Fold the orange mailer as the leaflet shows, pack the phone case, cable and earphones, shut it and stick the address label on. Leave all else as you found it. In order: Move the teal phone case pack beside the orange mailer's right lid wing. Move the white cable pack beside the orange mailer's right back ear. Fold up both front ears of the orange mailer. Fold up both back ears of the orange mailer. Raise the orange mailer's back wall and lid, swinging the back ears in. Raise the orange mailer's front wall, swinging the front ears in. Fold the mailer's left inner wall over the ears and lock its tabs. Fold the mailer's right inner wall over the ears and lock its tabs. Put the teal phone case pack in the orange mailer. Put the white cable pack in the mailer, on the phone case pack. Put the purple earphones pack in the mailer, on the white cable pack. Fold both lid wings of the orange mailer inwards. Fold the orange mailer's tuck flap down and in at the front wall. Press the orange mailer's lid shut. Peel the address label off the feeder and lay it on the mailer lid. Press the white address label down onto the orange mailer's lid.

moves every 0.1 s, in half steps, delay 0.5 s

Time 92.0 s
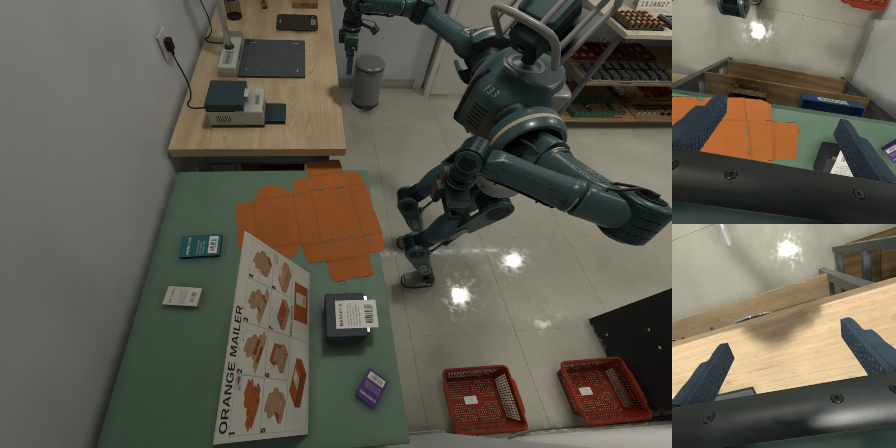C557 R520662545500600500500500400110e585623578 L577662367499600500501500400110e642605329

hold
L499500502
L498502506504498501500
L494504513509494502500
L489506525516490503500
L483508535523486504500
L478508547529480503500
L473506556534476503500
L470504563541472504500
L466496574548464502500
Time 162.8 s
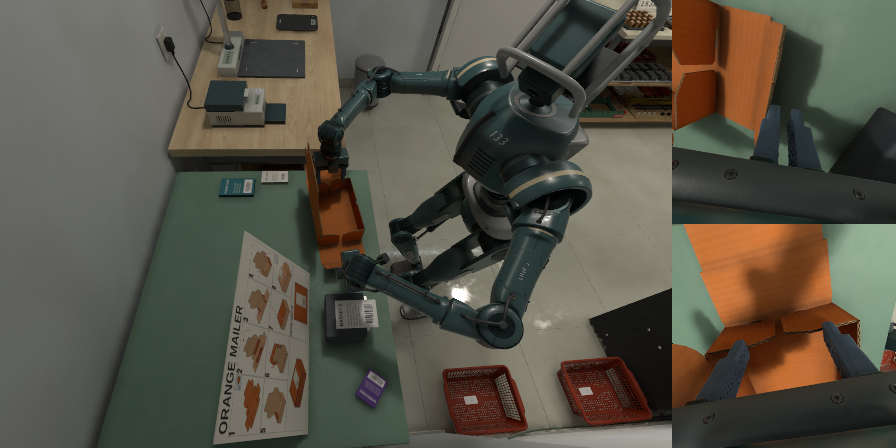C557 R504705431503600500598497519076e544648494 L517712348491590543517544412010e588654292

L474464552498472551500
L473478559499474547514
L475494566500480537500e480554536
L477502567497484529505e468554547
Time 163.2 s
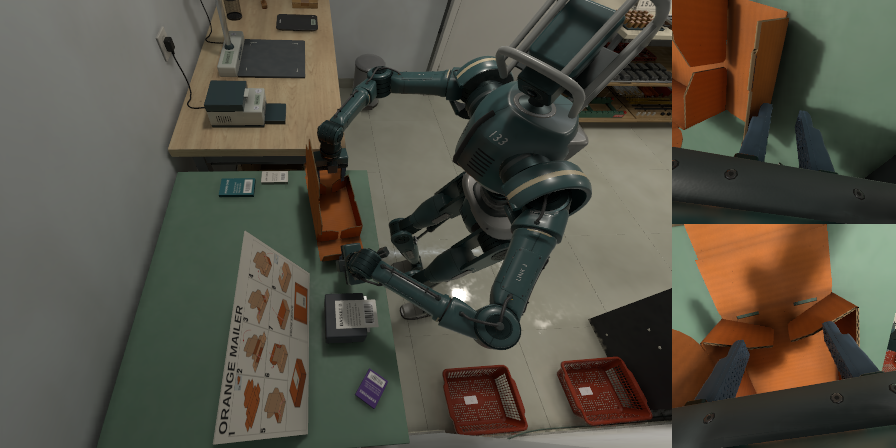C557 R504705431502600500598498518076e544648494 L514710355470587540517546413035e592654290

L481502560488490514500
L486500551479496503494
L489504541470500495500
L491516532461502493489
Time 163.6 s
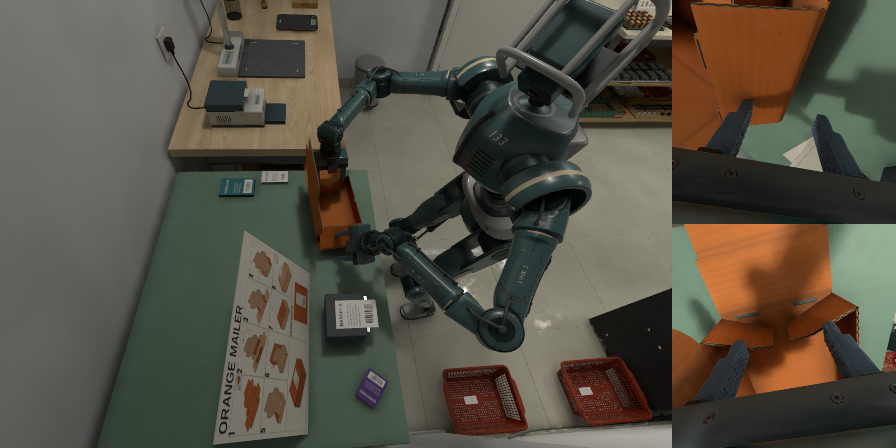C557 R504705431502600501598498518077e544648494 L510704367435570529517551415062e591662293

L494532516458502491500
L497546503458500491487
L501550490462500492500
L502550486468500491481
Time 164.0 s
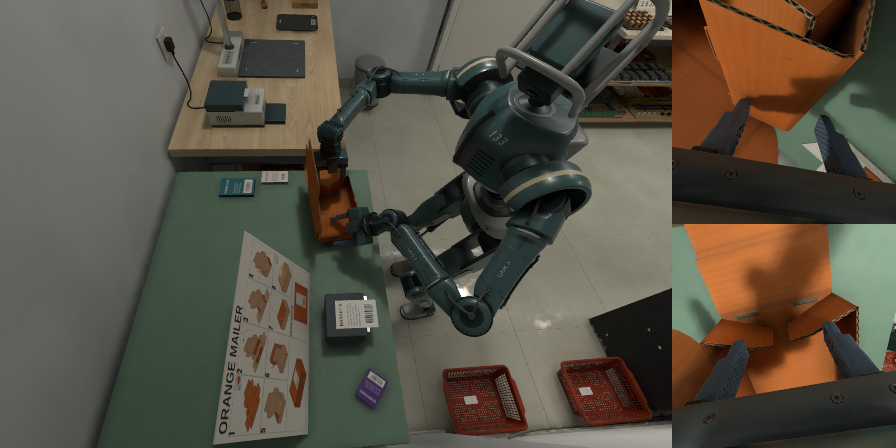C557 R504705431502600501598498518077e544648494 L507703379428567518518543412061e581668304

L503542481478500492500e490498512
L504542474484500491490
L498514480493500496471
L501500483
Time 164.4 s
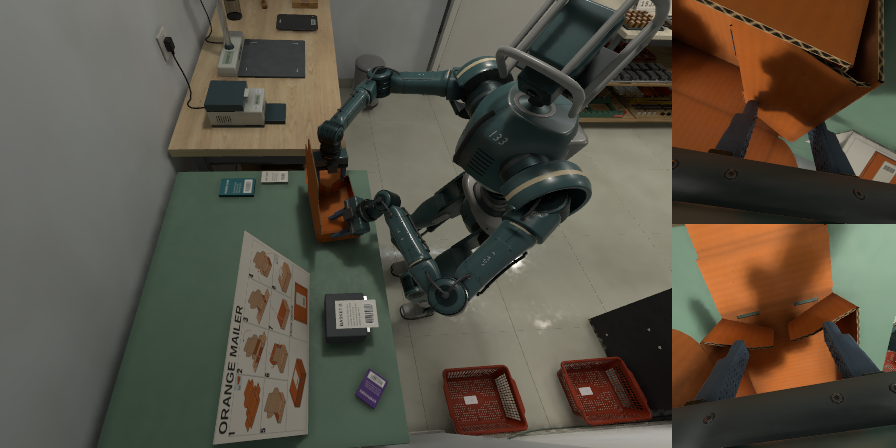C557 R504705431502600501598498519077e544648494 L506708381431573498519515403043e573669315

L500494487
L499494486
L498494487
L499498489500500500497
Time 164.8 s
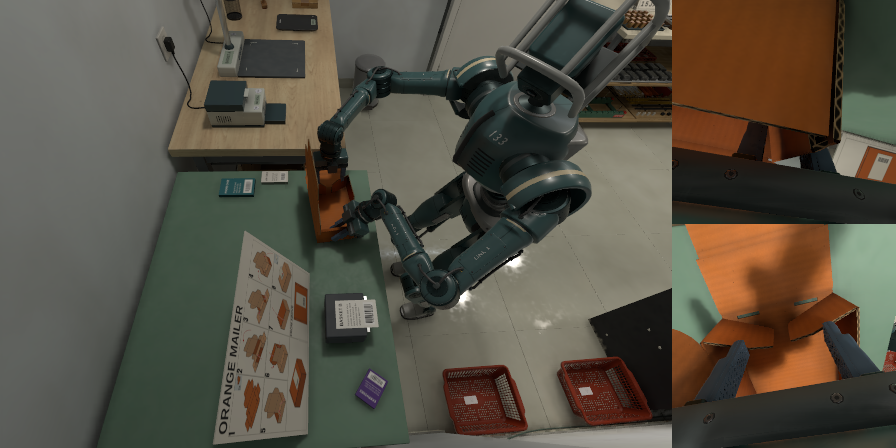C557 R504705431502600501598498519077e544648494 L507715379434574488519501402024e571669316

L498504490
L499514492
L499522492
R503526508 L499528492500500500508
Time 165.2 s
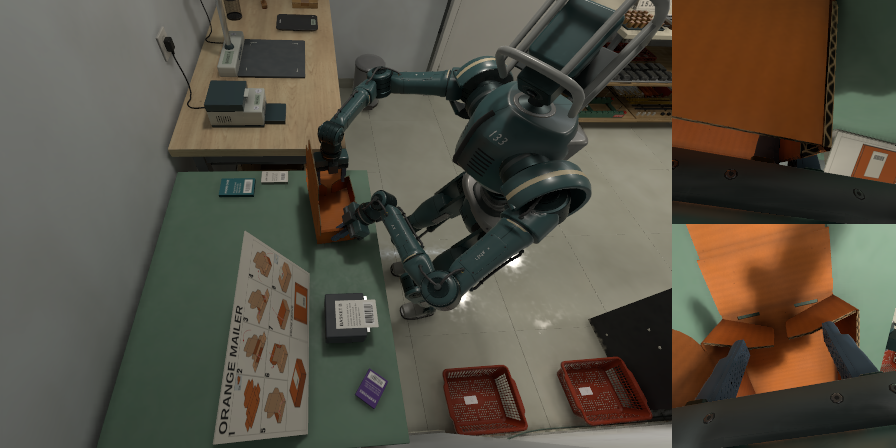C557 R504705430502600500598498520075e544648494 L507715377435575487519499402009e572668315

hold
L499526492
hold
hold
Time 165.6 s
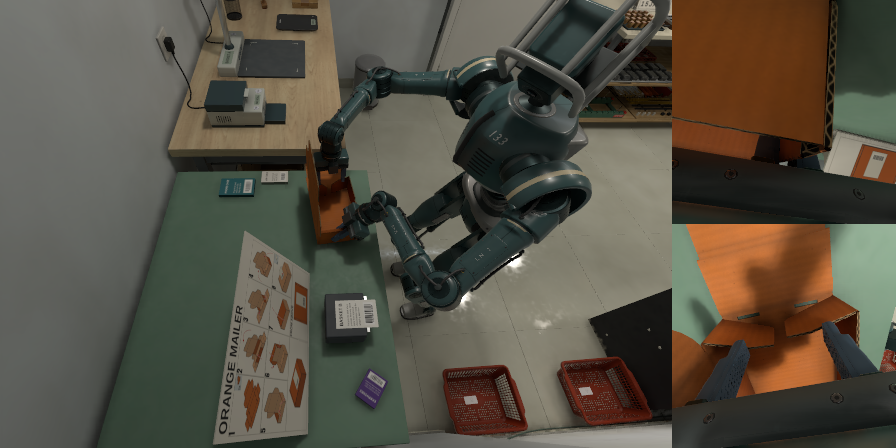C557 R504705430502600500598498520076e544648494 L507715377434574487519500402009e572669315

L499524492498500499510
L499524492498500499504
L498528493
L497538492
R502522507 L497544492
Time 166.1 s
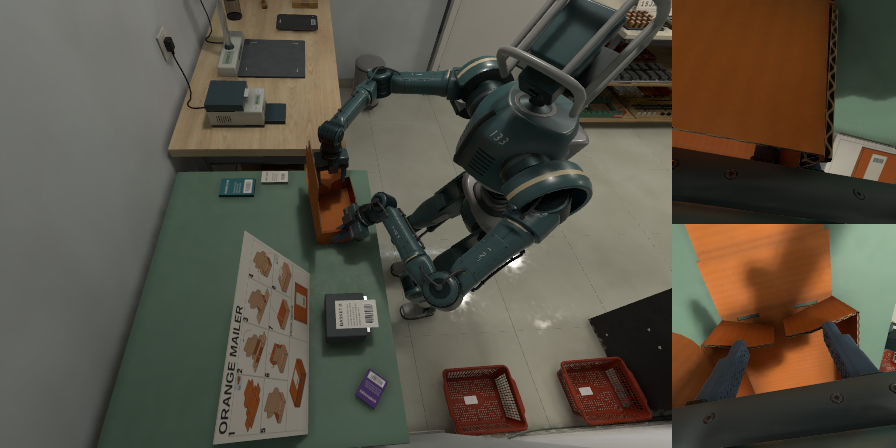C557 R504705431502600500598498519076e544648494 L507716377434574487519500402009e572669315

R503514505
R502502504
R500488503
R500474500499510502484 L495526490496498507495
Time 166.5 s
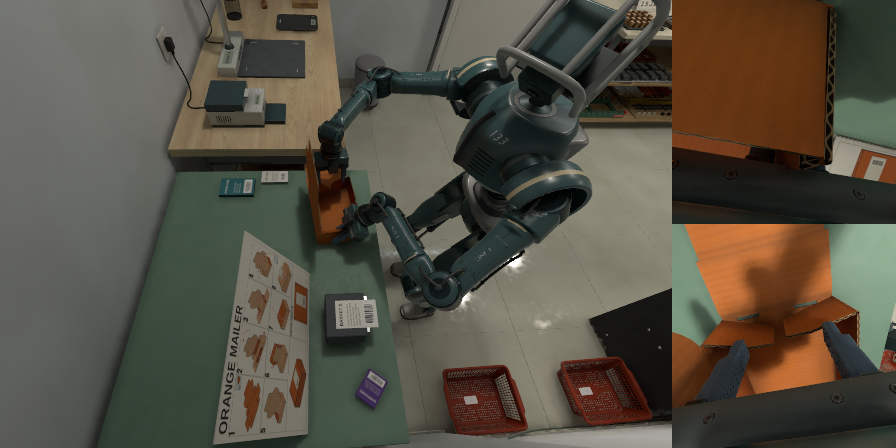C557 R504705431503600500598498519076e544648493 L507717377435575488519501402014e572670315

R504466501499528507500 L495502490
R500476506500546506460 L494492479
R488488514500558503460 L494490461e513484472
R478498520502564501460 L494496448
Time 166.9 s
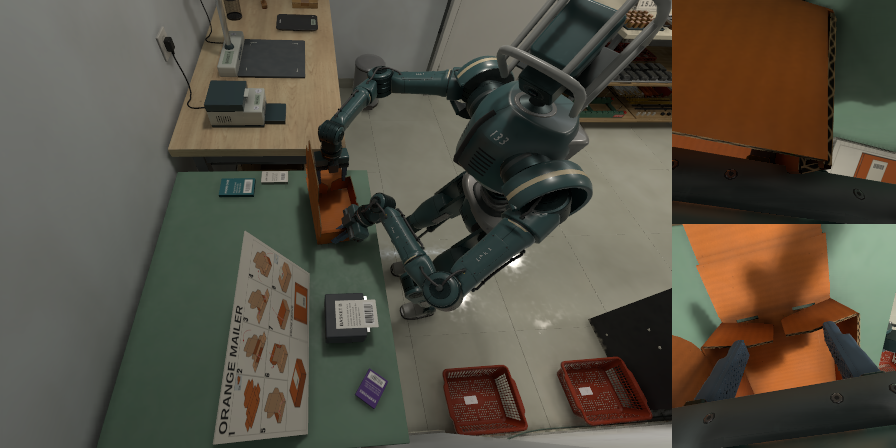C557 R505705432504600501598496519076e544647494 L508717377437577489519501402013e573670315

R472504524502564501464 L496500446
R472504524500564500500 L497502448
R472504524500564500500e502498504 L497502448
R473504522500564500500e500496503 L496504446
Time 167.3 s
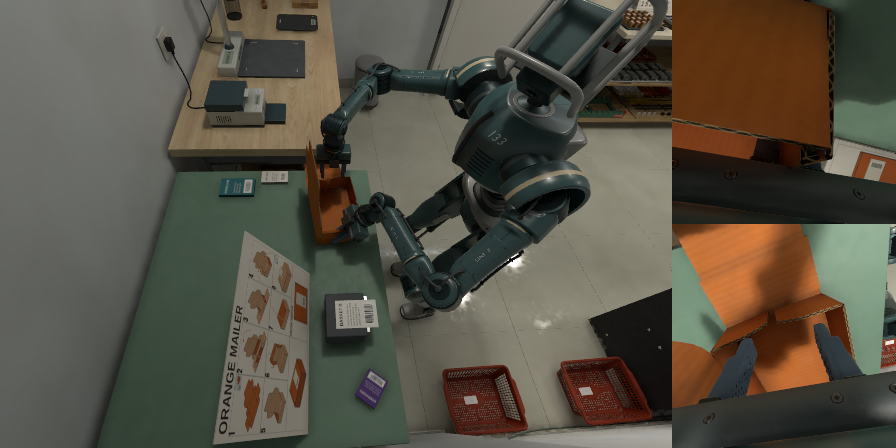C557 R505699432500600500600500495051e544646497 L507716375437576487520500402009e574668312

R473504522502564501500 L499504446
R473506522502564501500 L499504446
R473512522500566500500 L497504445
R479530519500564500500 L497508458
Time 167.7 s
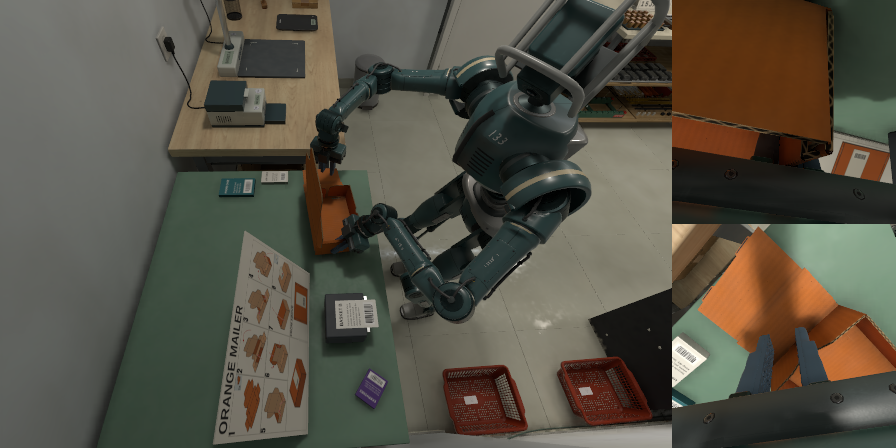C557 R499699437500600500587500450015e545646498 L507716363435575487520500402009e579665304

R483556514500558500500 L498514477
R489556509502544501500 L499518492
R495532503 L500518494
L501516496499502502500
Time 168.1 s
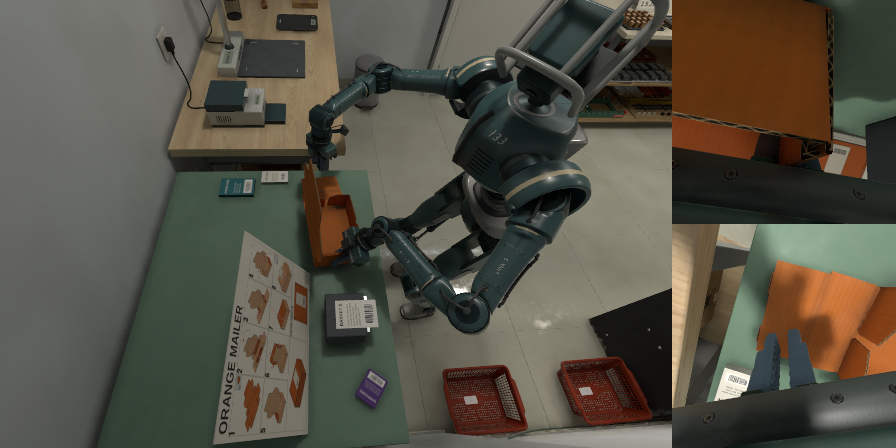C557 R494700442500600500554500416010e545647497 L506715353435575487520500402009e585662298

R498502499500500500500 L501516496
R500500500
hold
L500520497497500503496
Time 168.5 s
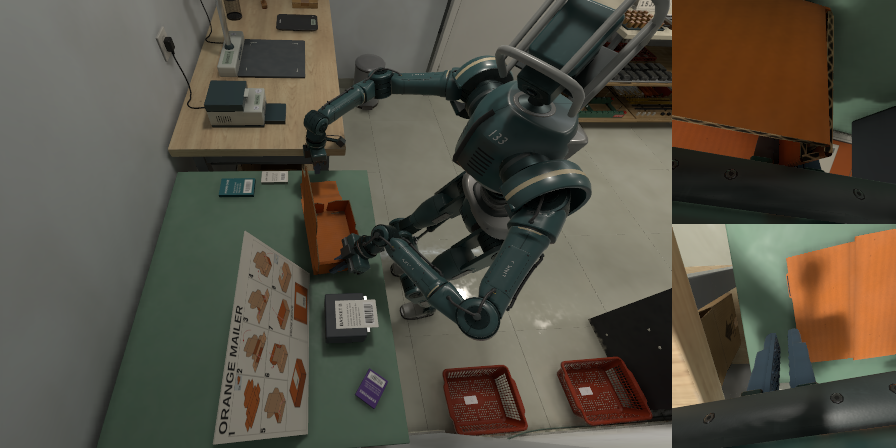C557 R491709445500600500520500402010e546651496 L506716349435575487520501402009e586662297

L497532497e499508504
L496538499499502504497
L497536497498502506500
hold
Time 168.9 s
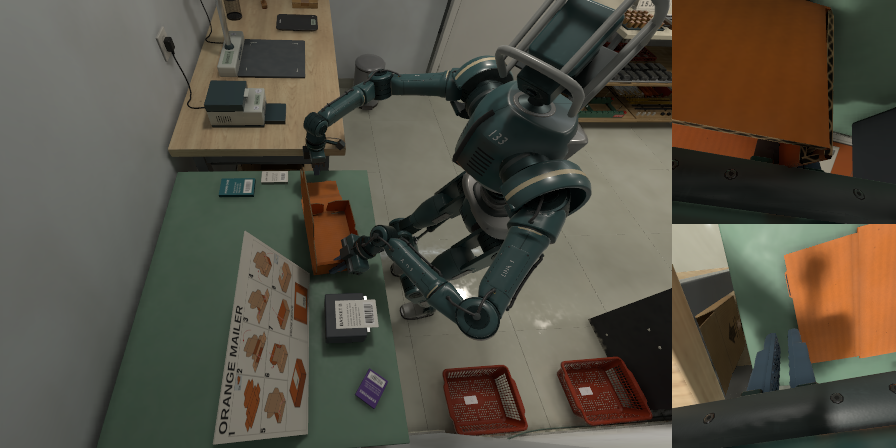C557 R491710445500600500519500402010e546651496 L506716349436576488520501402009e586662297

hold
hold
hold
hold
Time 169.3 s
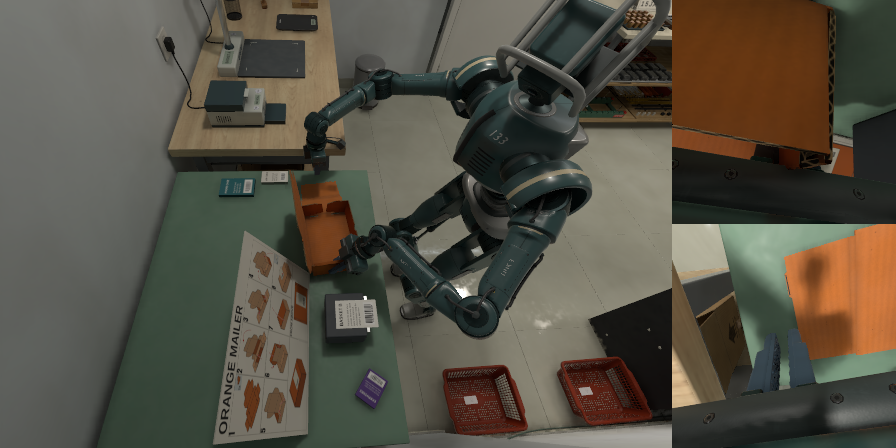C557 R491709445500600500520500402010e546651496 L506717349437576488520501402009e585661297

hold
R493504496
hold
R494504498
